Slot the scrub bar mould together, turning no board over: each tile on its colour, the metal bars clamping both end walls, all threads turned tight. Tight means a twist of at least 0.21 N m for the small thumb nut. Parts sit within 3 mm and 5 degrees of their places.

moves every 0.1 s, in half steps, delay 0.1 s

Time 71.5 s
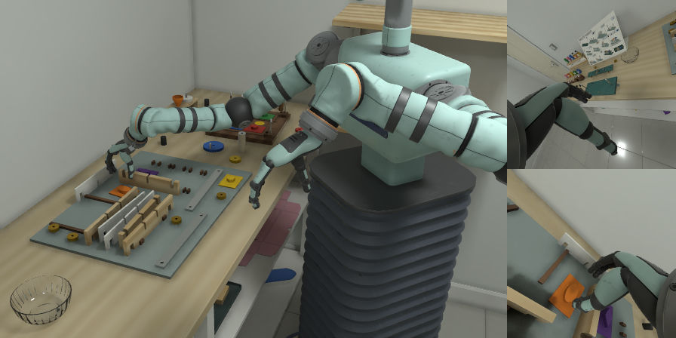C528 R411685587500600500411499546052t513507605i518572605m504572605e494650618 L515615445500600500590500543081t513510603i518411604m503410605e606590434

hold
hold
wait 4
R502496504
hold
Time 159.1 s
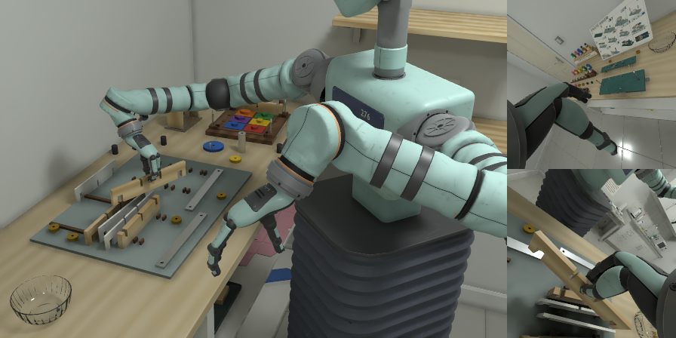C528 R437673563500600500571500430005t513531605i517548606m504548606e482633610 L501615402500600500591500542081t513510603i518411604m503410605e592590391

R498498563500536500500
R498498563500536500500e532504539
R498496563500536500500
R496496562500534500500
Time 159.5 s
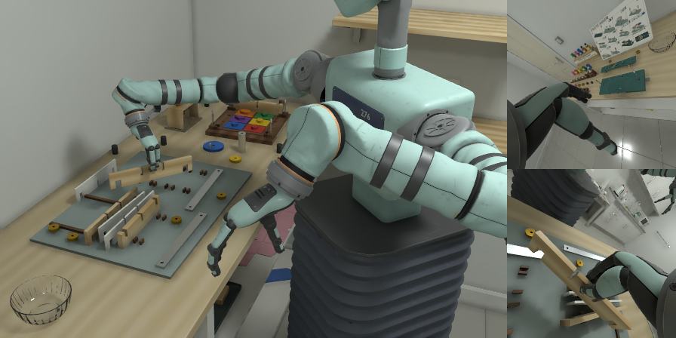C528 R435673577500600500549500413005t513531605i517548606m504548606e489633620 L501615402500600500591500542081t513510603i518411604m503410605e592590391

R496498562502534501500
R498498563502536501500
R498496563500536500500
R496496562500536500500
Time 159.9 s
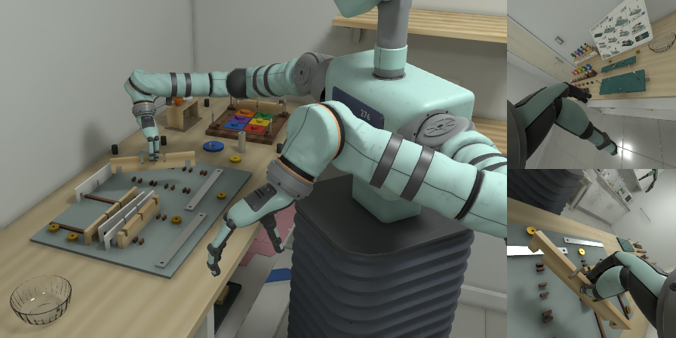C528 R434673591500600500523500403005t513531605i517548606m504548606e496632628 L501615402500600500591500542081t513510603i518411604m503410605e592590391

R496496562500536500500
R498498563500536500500
R498502563502536501500
R498506563502536501500
